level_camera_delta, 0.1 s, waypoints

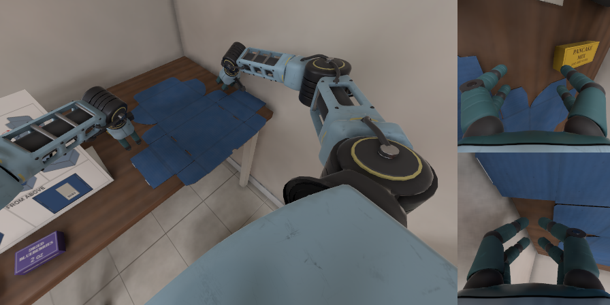R -8 473 713, -14 81 58, -79 26 -56, 13, tips 19 -15 131, 19 14 131, -19 14 131, -19 -14 131. L -367 462 393, -36 87 35, -61 -50 61, 79, tips 19 48 131, 19 -48 131, -19 -48 131, -19 48 131. Base. Head -39 55. Camera 1293, 0 83 56, 100 0 0

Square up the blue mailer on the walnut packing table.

R502519497500500501499t500500500i500500500m500500500r500500500 L503519498500500500501t500500500i500500500m500500500r500500500 B499500500
